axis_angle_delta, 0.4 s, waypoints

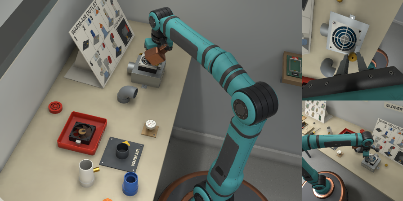R 432 -353 125, 0 0 -100, -85 -53 0, 24. Camera 187 1046 1326, 12 -69 -71, -96 -25 8

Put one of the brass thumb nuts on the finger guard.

position: 0.1 0.0 -0.8; gripper: 1.4
